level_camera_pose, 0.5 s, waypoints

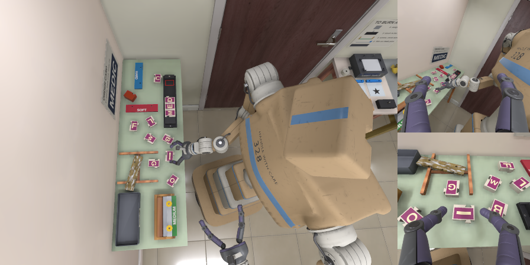R -66 1183 278, -71 71 0, -1 0 100, 64, tips 0 -41 146, 0 40 147. L 131 822 -26, -35 7 94, 84 -42 34, 126, tips 0 75 146, 0 -74 147. Base. Camera 1258, 6 95 32, 100 -7 0
R483796319429571500499500600064t500500500i500500500 L533705243465507594584458534126t500500500i500500500 B500500500

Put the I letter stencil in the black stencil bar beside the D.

R481809319429571500500500600065 L533705244
